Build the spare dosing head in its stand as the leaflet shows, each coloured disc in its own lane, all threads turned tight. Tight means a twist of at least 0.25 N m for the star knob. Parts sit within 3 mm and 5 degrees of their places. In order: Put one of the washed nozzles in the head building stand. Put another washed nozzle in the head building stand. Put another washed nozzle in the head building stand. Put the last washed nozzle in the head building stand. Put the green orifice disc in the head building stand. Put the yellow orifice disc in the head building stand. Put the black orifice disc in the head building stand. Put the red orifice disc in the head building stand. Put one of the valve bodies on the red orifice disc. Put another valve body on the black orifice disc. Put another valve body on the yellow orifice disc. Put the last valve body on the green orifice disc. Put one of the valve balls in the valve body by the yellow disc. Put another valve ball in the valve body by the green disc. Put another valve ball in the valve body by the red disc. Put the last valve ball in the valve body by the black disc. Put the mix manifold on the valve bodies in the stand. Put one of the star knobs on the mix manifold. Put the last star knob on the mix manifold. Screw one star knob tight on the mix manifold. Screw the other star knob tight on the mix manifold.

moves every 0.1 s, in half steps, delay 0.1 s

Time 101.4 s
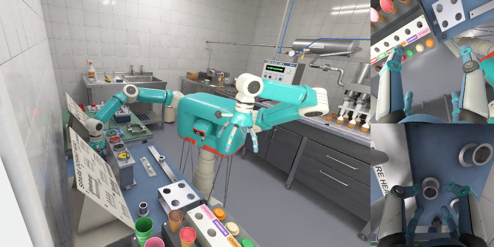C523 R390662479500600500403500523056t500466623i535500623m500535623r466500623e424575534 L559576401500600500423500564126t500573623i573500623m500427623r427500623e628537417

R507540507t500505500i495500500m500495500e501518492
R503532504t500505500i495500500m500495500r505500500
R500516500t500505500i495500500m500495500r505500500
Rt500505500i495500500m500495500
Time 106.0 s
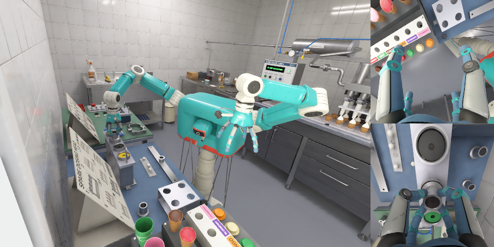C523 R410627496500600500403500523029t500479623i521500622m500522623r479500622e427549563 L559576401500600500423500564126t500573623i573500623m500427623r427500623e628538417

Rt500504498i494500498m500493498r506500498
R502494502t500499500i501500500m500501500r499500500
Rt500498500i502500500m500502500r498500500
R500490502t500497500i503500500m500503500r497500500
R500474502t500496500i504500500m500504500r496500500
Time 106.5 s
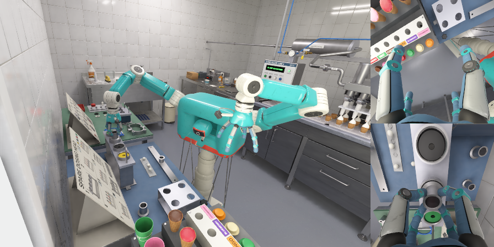C523 R410626496500600500403500523033t500477623i523500623m500524623r477500623e428549563 L559576401500600500423500564126t500573623i573500623m500427623r427500623e628538417

R502454502t500489500i511500500m500510500r489500500
R502430502i509500500
R500418502i507500500e514476508
R502428502m500504500e513476504
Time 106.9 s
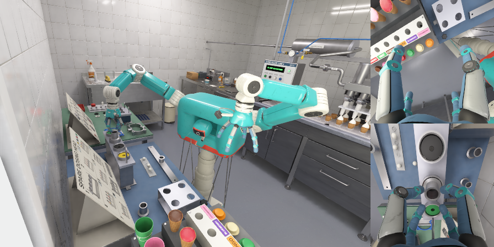C523 R410617496500600500403500523049t500468623i531500623m500531623r469500623e429547565 L559576401500600500423500564126t500573623i573500623m500427623r427500623e628538417

R502448502i502500500e510484500
R500470500
R500490502
hold
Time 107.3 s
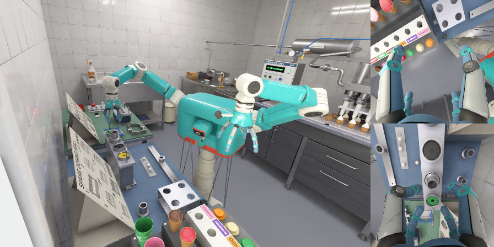C523 R410606496500600500403500523055t500466623i535500623m500534623r466500623e431543565 L559576401500600500423500564126t500573623i573500623m500427623r427500623e628538417

hold
B501500501
B510500509
R500498500 B524500523
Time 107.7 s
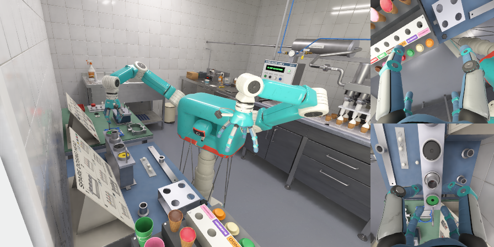C523 R410605495499600499403500523056t500466623i535500623m500535623r465500623e430543563 L559576401500600499422500563126t500573623i573500623m500427623r427500623e628538416

R496502491 L497502492 B534501535
B534500537
L502496502 B524501528
hold
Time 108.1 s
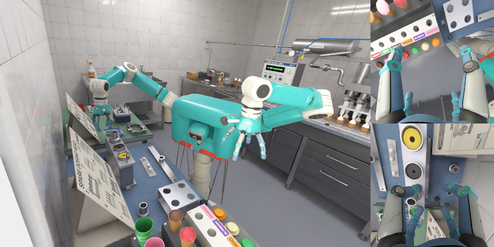C523 R404607467500600500401500512056t500466623i535500623m500535623r465500623e418543540 L563577390500600500416500555126t500573623i573500623m500427623r427500623e631538414

R506490513 L506492511
R504494509
hold
hold
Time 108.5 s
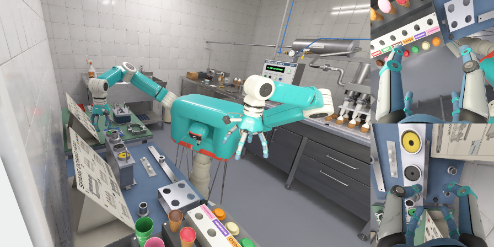C523 R405606469500600500401500513056t500466623i535500623m500535623r465500623e418543540 L562576390500600500417500555126t500573623i573500623m500427623r427500623e630538413

hold
L503496508
hold
hold
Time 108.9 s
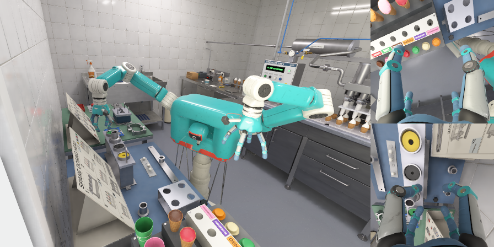C523 R405606470500600500401500513056t500466623i535500623m500535623r465500623e418543541 L562576391500600500417500556126t500573623i573500623m500427623r427500623e630538413

hold
R493490495500486500500 B500500500
R483486487500468500500
R471490477500448500500
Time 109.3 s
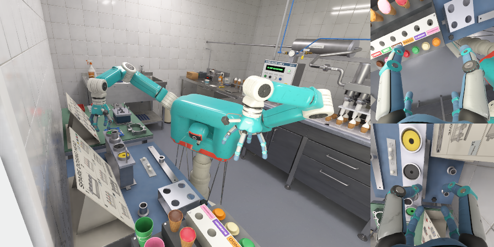C523 R403604468500600500400500502056t500466623i535500623m500535623r465500623e418544539 L562576391500600500417500556126t500573623i573500623m500427623r427500623e630538413

R462498470500432500500
R459502465500424500500
R457506463500420502500e499518449
R457512465500420502500e501520449
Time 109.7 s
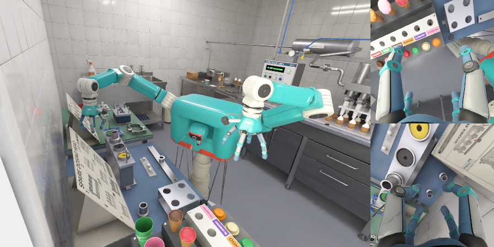C523 R395605462501600500410501457056t500466623i535500623m500535623r465500623e417547532 L562576390500600500417500556126t500573623i573500623m500427623r427500623e630538413

R460516467498424502500
R462526470498430500500
R467538473500438500500
R471558477500446502500
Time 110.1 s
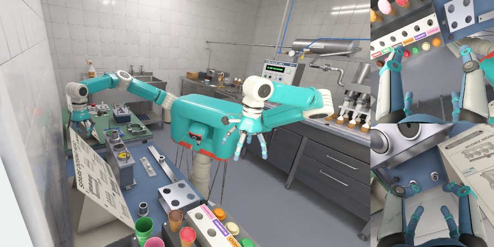C523 R386610455501600500446501416056t500466623i535500623m500535623r465500623e417553522 L562576390500600500417500556126t500573623i573500623m500427623r427500623e630538413

R474578478498450502500
R481592483498464500500e493548475
R488602490500478502500e494548479
R495604497500490502500e492550487
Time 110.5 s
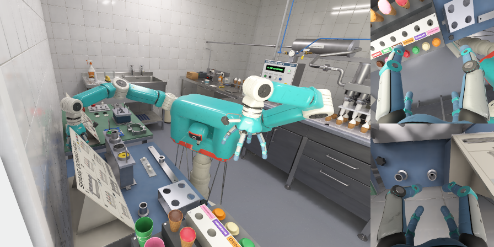C523 R381629450501600500475500403056t500466623i535500623m500535623r465500623e415564514 L562576390500600500417500556126t500573623i573500623m500427623r427500623e630538413

R498602500e492552489
R500600502e496548487
R500594502
R500572500
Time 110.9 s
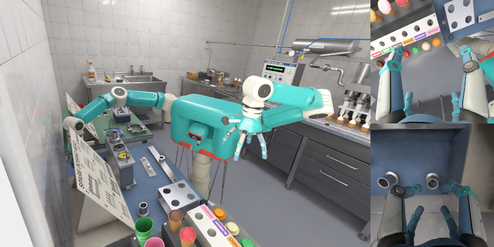C523 R381654450500600501477501403056t500466623i535500623m500535623r465500623e414577510 L562576390500600500417500556126t500573623i573500623m500427623r427500623e630538413

R500550500
R502526502
R502510502
hold
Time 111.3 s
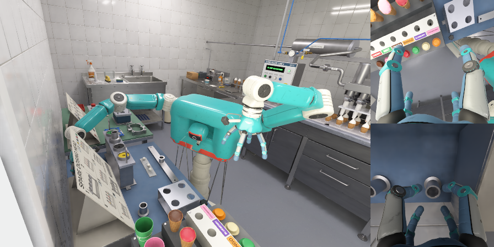C523 R381662450500600500477500403056t500466623i535500623m500535623r465500623e414582509 L562576390500600500417500556126t500573623i573500623m500427623r427500623e630538413

R500500500
hold
hold
hold
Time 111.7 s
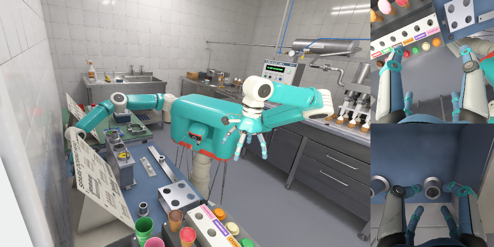C523 R381663450500600500477500403056t500466623i535500623m500535623r465500623e414583509 L562576390500600500417500556126t500573623i573500623m500427623r427500623e630538413

R502514502t500505500i495500500m500495500r504500500
R502532500
R502538500i495500500m500495500r504500500
R500532500t500505500i495500500m500495500r504500500
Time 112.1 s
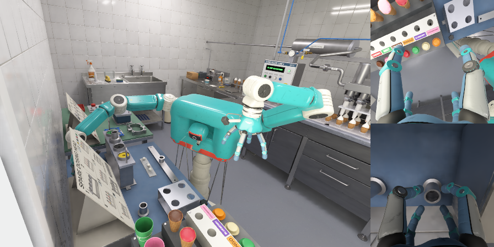C523 R381668450500600500477500403047t500470623i531500623m500530623r469500623e414587508 L562576390500600500417500556126t500573623i573500623m500427623r427500623e630538413

R500518502t500505500i495500500m500495500r504500500
Ri495500500m500495500r504500500
Rt500505500i495500500m500495500r504500500
Rt500504500i495500500m500495500r504500500
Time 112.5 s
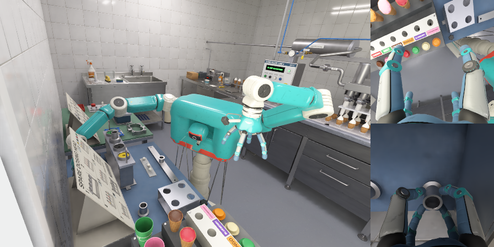C523 R381671450500600500477500403037t500475623i525500623m500525623r473500623e415588507 L562576390500600500417500556126t500573623i573500623m500427623r427500623e630538413

Rt500504500i495500500m500495500r504500500
Rt500499500i499500500m500499500r504500500
Rt500499500r504500501
Rr504500500
R500492502t500505498i493500497m500492497r505500498
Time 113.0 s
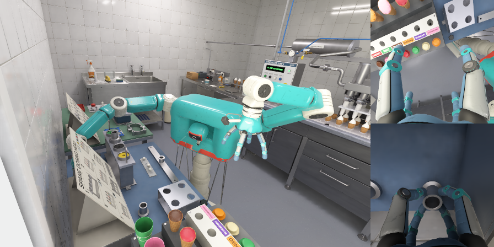C523 R381671450500600500477500403035t500476623i524500624m500524624r477500624e415588507 L562576390500600500417500556126t500573623i573500623m500427623r427500623e630538413

R502472502t500511496i484500493m500483493r513500494
R503446504t500514495i480500491m500480491r517500492e496460511
R507418515t500513494i481500491m500481491r517500491
R513402530t500514493i479500490m500480490r519500490
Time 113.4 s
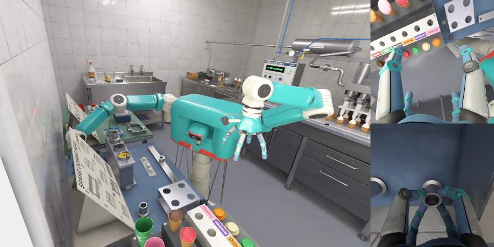C523 R381661451500600500477500403030t500478623i522500623m500521623r479500623e413580511 L562576390500600500417500556126t500573623i573500623m500427623r427500623e630538413

R519402549t500516492i477500489m500477488r521500489
R525408563i476500488m500476487r522500488e488426579
R533418573t500516492e494430590
R540422576
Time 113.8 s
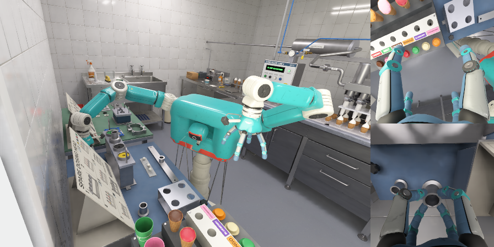C523 R387642463500600500477500403029t500478623i522500623m500521623r479500622e411564528 L562576390500600500417500556126t500573623i573500623m500427623r427500623e629538413

R549424568
R559424557
R572424540
R580424524
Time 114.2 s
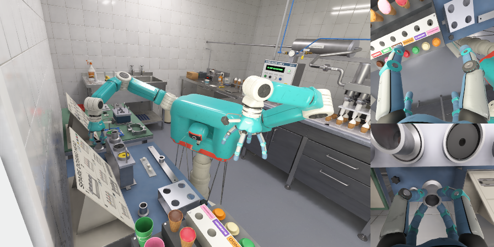C523 R399626476500600500477500403029t500478623i522500623m500521623r479500622e412556545 L562576390500600500417500556126t500573623i573500623m500427623r427500623e630538413

R585426511e516466522
R588430503
R579444498
R565462499
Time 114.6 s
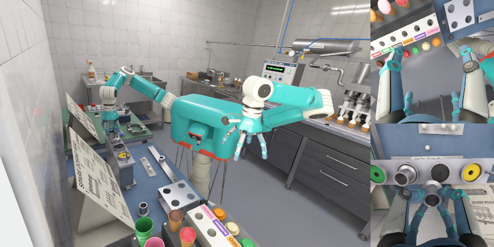C523 R417612476500600500477500403029t500478623i522500623m500521623r479500622e415550549 L562576390500600500417500556126t500573623i573500623m500427623r427500623e629538413

R540488499
R520510498
R506514499
R500508502
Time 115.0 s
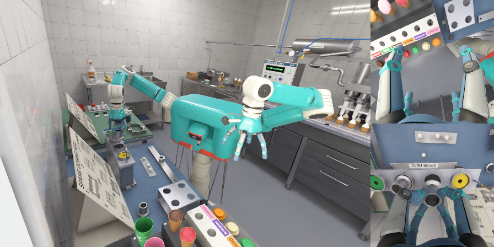C523 R423613476500600500477500403029t500478623i522500623m500521623r479500622e415549547 L562576390500600500417500556126t500573623i573500623m500427623r427500623e630538413

R500502502
Ri477499488m499477488r521499489
Ri477499488m499477488r521499489
Ri477499488m499477487r521499489
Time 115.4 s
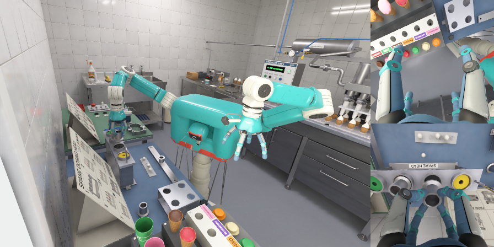C523 R423614476500600500477500403029t500478623i522500623m500521623r479500622e415549547 L562576390500600500417500556126t500573623i573500623m500427623r427500623e630538413

Ri477499488m499477487r521499489
Rt500517492i477499488m499477487r521499489
R502498502i477499488m499477488r521499489
R500512500i477499488m499477488r521499489
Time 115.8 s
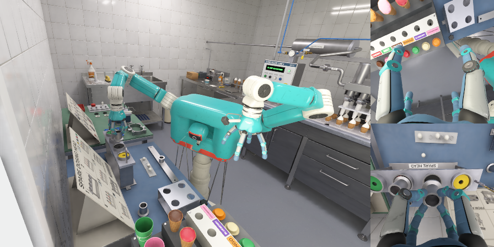C523 R423614476500600500477500403029t500478623i522500623m500521623r479500622e415549547 L562576390500600500417500556126t500573623i573500623m500427623r427500623e630538413

R500526500i477499488m498477488r521499489
R500534500i477499488m498477488
R500536500i477499488m498477488r521499490
R500530502i477499488m498477488r521499490e499504492
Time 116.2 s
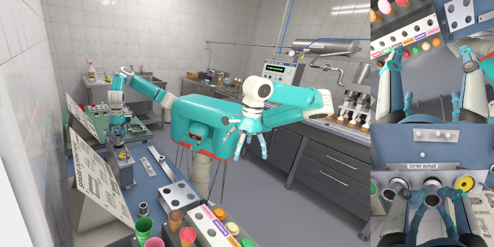C523 R423622476500600500477500403029t500478623i522500623m500521623r479500622e414552546 L562576390500600500417500556126t500573623i573500623m500427623r427500623e630538413

R502522502i477499488m498477488r521499490
Ri477499488m498477488r521499489
R500500502i477499488m498477488r521499489
Ri477499488m498477488r521499489
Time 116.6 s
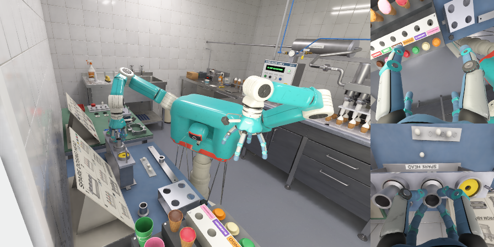C523 R423625476500600500477500403029t500478623i522500623m500521623r479500622e414552545 L562576390500600500417500556126t500573623i573500623m500427623r427500623e630538413

Ri477499488m498477488r521499489
Rt500513494i482499492m498482492r516499493
Rt500504498i494500498m499494498r506500498
Rt500499500i501500500m500501500r499500500
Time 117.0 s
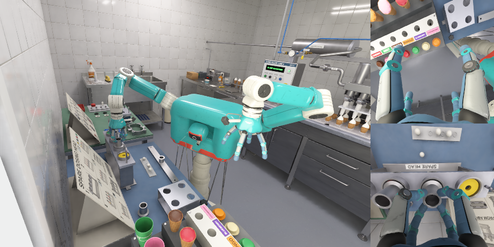C523 R423625476500600500477500403029t500478623i522500623m500521623r479500622e414552545 L562576390500600500417500556126t500573623i573500623m500427623r427500623e630538413

Rt500498500i502500500m500502500r498500500
R500492502t500497500i503500500m500503500r497500500
R502474502t500496500i504500500m500504500r496500500
R502452500t500490500i510500500m500511500r489500500
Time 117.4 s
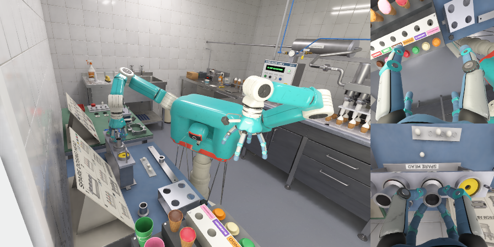C523 R423623476500600500477500403036t500475623i525500623m500524623r476500623e414551546 L562576390500600500417500556126t500573623i573500623m500427623r427500623e630538413

R509430492
R517416481
R533426458i504500500e519466458
R548446437e523464433
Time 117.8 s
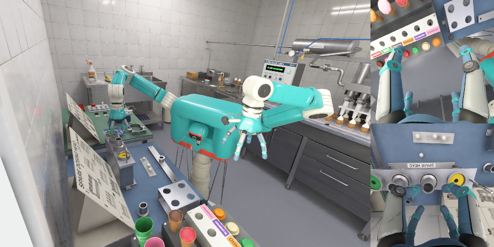C523 R426608471500600500477500403054t500466623i534500623m500534623r466500623e417546542 L562576391500600500417500556126t500573623i573500623m500427623r427500623e630538413

R557472423e524474417
R560492416e526484408
R562508416e530494405
R562516416e532500407
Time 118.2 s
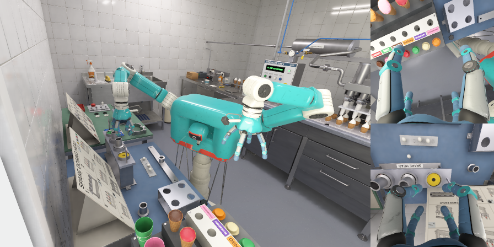C523 R437605455500600500477500403055t500466623i535500623m500534623r466500623e421542528 L562576390500600500417500556126t500573623i573500623m500427623r427500623e630538413

R561520418e537506410
R561522418e541512411
R561522418e545518413
R559524418e550522416
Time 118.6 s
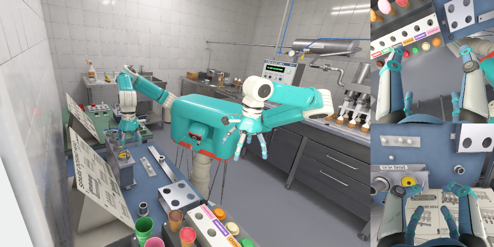C523 R450610436500600501477501403055t500466623i535500623m500534623r466500623e429543507 L562576390500600500417500556126t500573623i573500623m500427623r427500623e630538413

R557530421e553530419
R555538423e555536423
R552550428
R548562437
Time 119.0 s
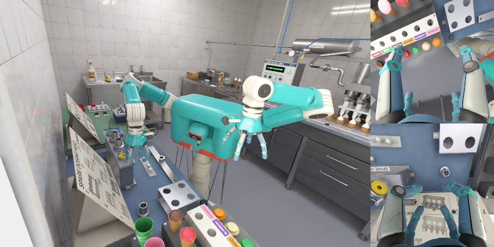C523 R462618419500600500477500403055t500466623i535500623m500534623r466500623e441550489 L562576390500600500417500556126t500573623i573500623m500427623r427500623e630538413

R540576448
R531586458
R519592472e527560467
R512596486e518558474
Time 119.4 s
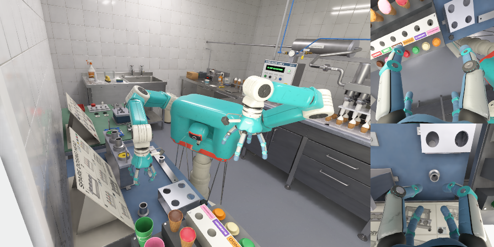C523 R470638407500600500477500403055t500466623i535500623m500534623r466500623e452566475 L562576390500600500417500556126t500573623i573500623m500427623r427500623e630538413

R505596495e507560482
R500592500e505558485
R498570500e503544491
R500548502e503530495
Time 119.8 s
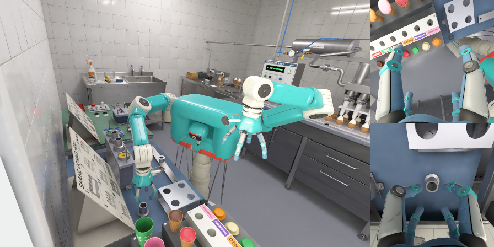C523 R471658406500600500477500403055t500466623i535500623m500534623r466500623e453578472 L562576390500600500417500556126t500573623i573500623m500427623r427500623e630538413

R500526502e504516497
R502510502
R502502500
hold
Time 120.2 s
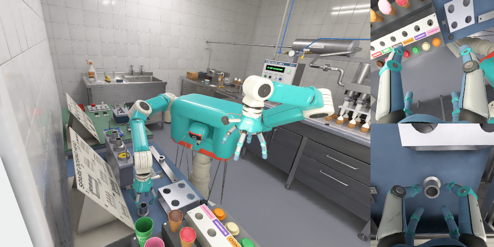C523 R471662406500600500477500403055t500466623i535500623m500534623r466500623e454580471 L562576390500600500417500556126t500573623i573500623m500427623r427500623e630537413

hold
R500496502
hold
hold
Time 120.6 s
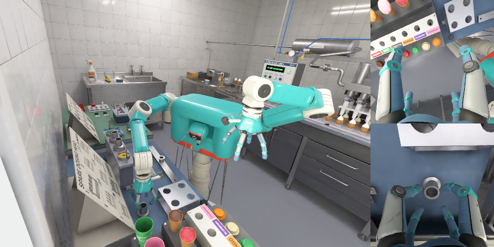C523 R471662406500600500477500403055t500466623i535500623m500534623r466500623e454581471 L562576390500600500417500556126t500573623i573500623m500427623r427500623e630537413

R498516502t500504500i496500500m500496500r504500500
R499534504i495500500m500495500
R501538504t500504500i495500500m500495500r504500500
R500530502t500504500i495500500m500495500r504500500
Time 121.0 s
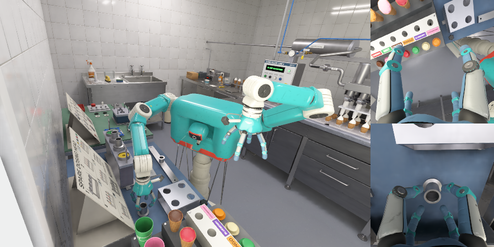C523 R470668407500600500477500403048t500469623i531500623m500531623r469500623e454585471 L562576390500600500417500556126t500573623i573500623m500427623r427500623e630537413

R500516502t500504500i495500500m500495500r504500500
Rt500504500i495500500m500495500r504500500
Rt500504500i495500500m500495500r504500500
Rt500504500i495500500m500495500r504500500
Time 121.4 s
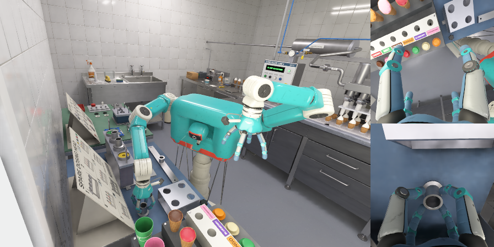C523 R470671407500600500477500403039t500473623i526500623m500526623r472500623e455587471 L562576390500600500417500556126t500573623i573500623m500427623r427500623e630537413

Rt500504500i495500500m500495500r504500500
Rt500504501i499500500m500499500r504500501
Rt500504500r504500500
Rt500499500i500500499r505500500
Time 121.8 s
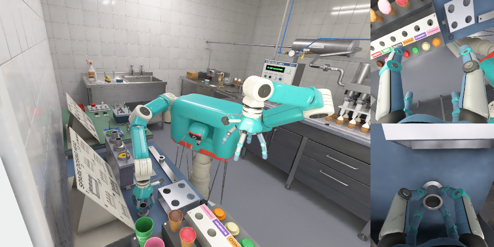C523 R471671407500600500477500403034t500478624i525500624m500524624r477500624e455586471 L562576390500600500417500556126t500573623i573500623m500427623r427500623e630537413

R500494500r506500499
R500474500t500506498i492500497m500492497r506500498
R502450502t500513495i482500493m500482493r515500493
R502424502t500519491i474500487m500475487r523500487e491448506
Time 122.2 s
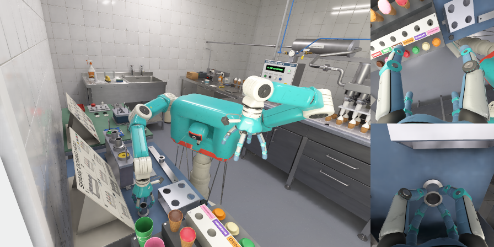C523 R470666407500600500477500403024t500482622i520500622m500519622r483500622e454583471 L562576390500600500417500556126t500573623i573500623m500427623r427500623e630537413

R500406502t500515492i478500488m500479488r520500488e494436509
R502396502t500510496i487500493m500487493r513500493
R501392504t500494506i509500508m500507507r492500507
R496394511i509500508
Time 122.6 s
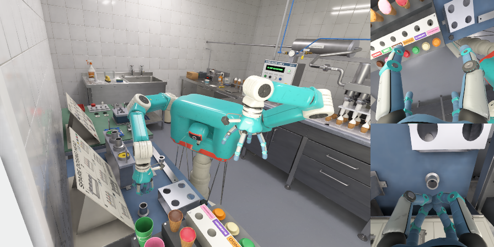C523 R470647407500600500477500403001t500492618i506500616m500507616r494500616e453573473 L562576390500600500417500556126t500573623i573500623m500427623r427500623e630538413

R493394516t500496505i506500507m500505506r495500506e490438522
R484398525t500501501i500500502m500499502r500500502e483436531
R476402537t500504501i496500501m500496501r503500501e473440539
R468412548t500505500i494500500m500495500r505500500e464444547
